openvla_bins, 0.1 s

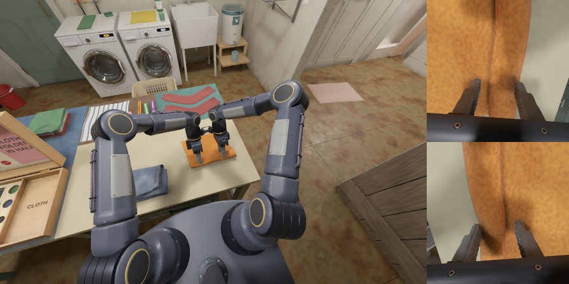R 46 55 821, 11 84 54, -26 -50 83, 47. L -76 85 800, 11 83 54, 26 50 -82, 48. Base. Head -16 56. Camera 1557, 0 -56 -83

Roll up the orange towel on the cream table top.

127 127 129 120 131 126 85 127 127 129 118 130 126 88 128 128 128 128 128
